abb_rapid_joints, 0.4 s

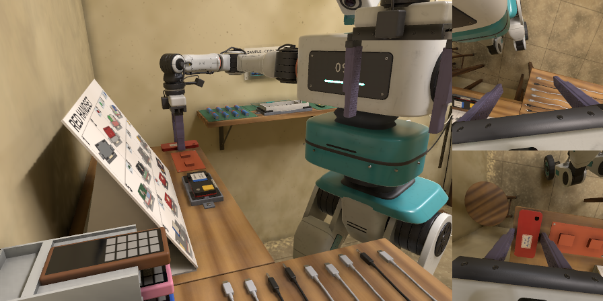R joints 98 102 -94 116 -90 94 -144, 300 -498 14, 0 -1 -100, 39 92 -1, 66. L joints 134 48 -92 121 131 -100 76, 293 179 219, 0 0 -100, 0 100 0, 128. Torso joints 283. Base. Camera 819 423 358, -58 -74 -34, -78 62 -4
T_ROB_R: MoveAbsJ [98.0,102.2,-93.8,115.8,-90.1,94.4,-143.6], vmax, fine, tool0;
T_ROB_R: g_MoveTo 66.0;
T_ROB_L: MoveAbsJ [134.1,48.4,-92.2,121.2,131.5,-100.4,76.2], vmax, fine, tool0;
T_ROB_L: g_MoveTo 128.0;
Set_torso [282.8];
Set_base [0.0,0.0,0.0];

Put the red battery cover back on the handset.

T_ROB_R: MoveAbsJ [98.1,102.2,-93.8,115.4,-89.7,94.3,-144.0], vmax, fine, tool0;
T_ROB_R: g_MoveTo 43.1;
Set_base [-0.1,0.0,0.0];
